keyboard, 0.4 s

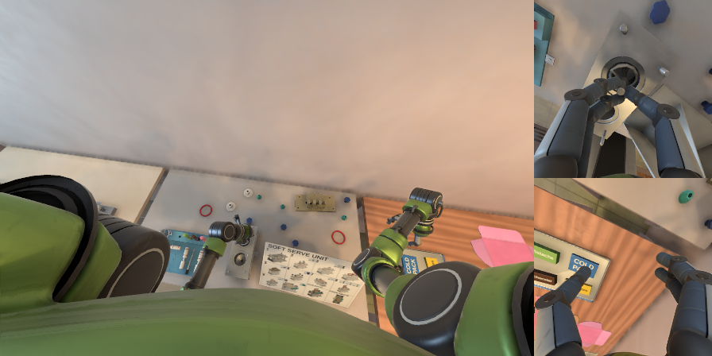R 604 825 200, 0 100 0, -35 0 94, 90, tips 0 -55 146, 12 53 147, -12 53 147. L -113 892 186, -7 100 0, 95 6 31, 0, tips 0 9 145, 12 -11 147, -12 -4 145. Base. Camera 1022, 0 86 51, 100 0 0

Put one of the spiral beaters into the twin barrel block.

L> f21 thumb 0 1 1 middle 0 -1 0
